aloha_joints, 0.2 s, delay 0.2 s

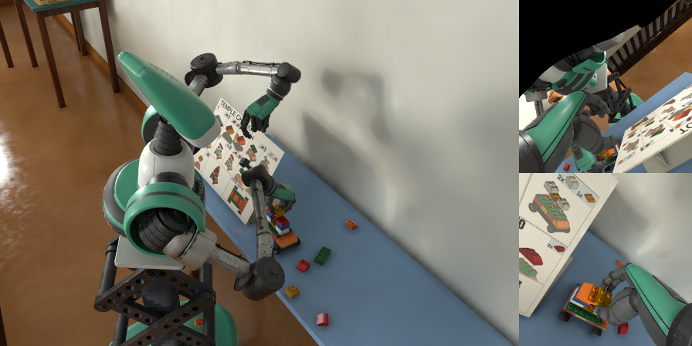R joints 60 11 -77 116 24 -93 63, 370 124 124, 0 -1 -100, 90 43 0, 26, tips 15 24 124, 23 64 126, 6 65 125, -10 43 56, -22 42 51. L joints 120 75 -94 114 141 -115 -100, 299 280 334, -1 -1 -100, 90 44 -1, 42, tips 15 -18 124, 23 -74 125, 6 -75 125, -10 -40 66, -22 -39 60. Torso joints 245. Base. Camera 190 -1113 1285, 7 78 -63, 100 -7 3
[2.103, 1.314, -1.649, 1.995, 2.466, -2.012, -1.751, 0.43, 0.015, -0.018, 0.124, 0.023, -0.074, 0.125, 0.006, -0.075, 0.125, -0.010, -0.040, 0.066, -0.022, -0.039, 0.060, 1.046, 0.198, -1.343, 2.016, 0.411, -1.624, 1.092, 0.27, 0.015, 0.024, 0.124, 0.023, 0.064, 0.126, 0.006, 0.065, 0.125, -0.010, 0.043, 0.056, -0.022, 0.042, 0.051, 0.245, 0.000, 0.000, 0.000]

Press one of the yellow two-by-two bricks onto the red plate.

[2.103, 1.314, -1.649, 1.995, 2.466, -2.012, -1.751, 0.44, 0.015, -0.017, 0.124, 0.023, -0.075, 0.125, 0.006, -0.075, 0.125, -0.010, -0.040, 0.066, -0.021, -0.040, 0.060, 1.039, 0.202, -1.350, 2.022, 0.403, -1.621, 1.097, 0.11, 0.018, 0.053, 0.114, 0.021, 0.048, 0.120, 0.005, 0.052, 0.120, -0.011, 0.043, 0.055, -0.021, 0.042, 0.051, 0.245, 0.000, 0.000, 0.000]
